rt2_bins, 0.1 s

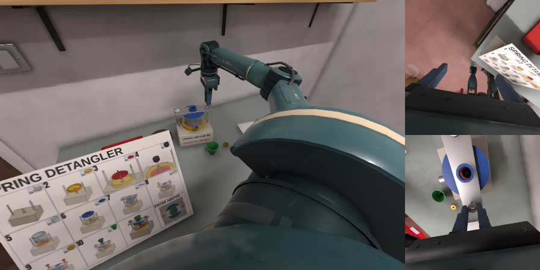R 463 -579 200, 1 1 -100, 79 -61 0, 21. L 464 230 390, 0 0 -100, 0 -100 0, 110. Base. Head -51 41. Camera 82 -65 552, 47 -58 -66, -78 -63 0

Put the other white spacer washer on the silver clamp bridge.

0 128 128 126 128 128 128 220 128 128 128 128 128 128 0 128 128 128 128 128
